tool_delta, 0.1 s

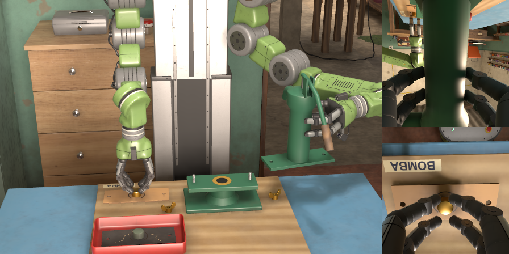R -158 818 1460, 0 100 0, 100 0 8, 10, tips 19 -13 147, 18 13 147, -18 13 147, -18 -14 147. L 281 629 1449, -93 10 -36, 37 1 -93, 51, tips 19 32 146, 18 -34 146, -18 -34 146, -18 33 146. Base. Camera 864, 0 40 91, 100 1 0

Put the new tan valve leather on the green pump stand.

R501500510500500500491t500505500i500494500m500494500r500505500 L496499500500500501485t499472490i500541483m500541483r500459484 B500500500
